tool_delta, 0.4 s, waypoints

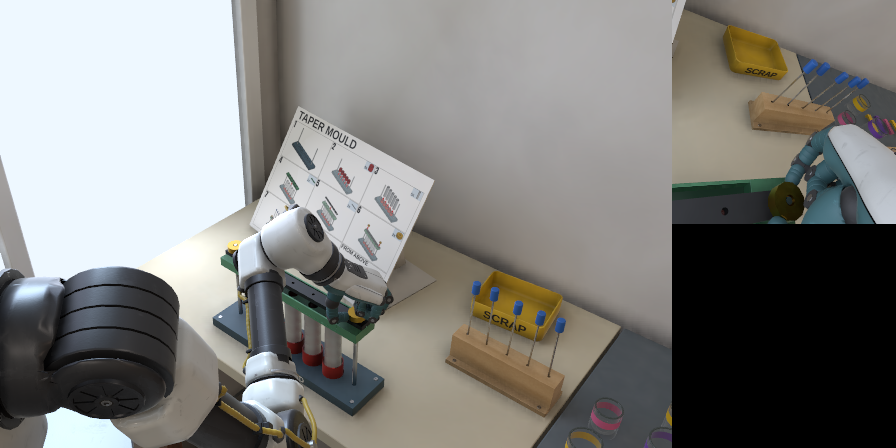R 48 780 864, 0 100 0, 97 0 26, 16, tips 18 25 107, 17 68 107, 7 45 63, -10 42 56, -22 41 51. Base. Camera 1729, 1 56 83, 100 -1 0

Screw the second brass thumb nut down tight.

R501499500500500492501t500500499i500500500m500500500r499499501l500500500
